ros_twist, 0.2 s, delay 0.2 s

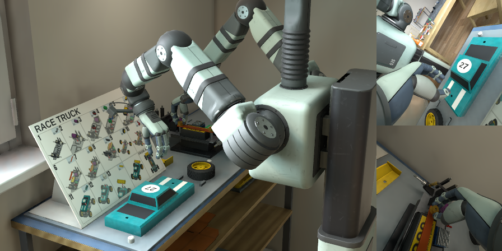R 557 -303 108, -1 0 -100, 96 -29 0, 8, tips 5 30 103, 21 49 105, 6 52 105, -9 36 47. L 434 52 150, 0 -1 -100, 97 -24 1, 24, tips 13 -21 104, 20 -57 106, 5 -57 106, -9 -34 55. Base. Camera -377 1283 772, 46 -82 -35, -87 -49 -1

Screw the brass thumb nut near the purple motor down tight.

right_twist: {linear: {x: -0.001, y: -0.002, z: 0.000}, angular: {x: -0.01, y: 0.00, z: -0.36}}
right_gripper: {position: 0.000}
right_thumb: {thumb_x: 0.005, thumb_y: 0.000, thumb_z: -0.005}
right_index: {index_x: 0.001, index_y: -0.009, index_z: -0.002}
right_middle: {middle_x: -0.002, middle_y: 0.004, middle_z: -0.002}
right_ring: {ring_x: 0.000, ring_y: 0.000, ring_z: 0.000}
left_twist: {linear: {x: -0.002, y: -0.002, z: 0.001}, angular: {x: 0.00, y: 0.00, z: 0.00}}
left_gripper: {position: 0.024}
left_thumb: {thumb_x: 0.000, thumb_y: 0.000, thumb_z: 0.000}
left_index: {index_x: 0.000, index_y: 0.000, index_z: 0.000}
left_middle: {middle_x: 0.000, middle_y: 0.000, middle_z: 0.000}
left_ring: {ring_x: 0.000, ring_y: 0.000, ring_z: 0.000}
cmd_vel: {linear: {x: 0.000, y: 0.000}, angular: {z: 0.00}}
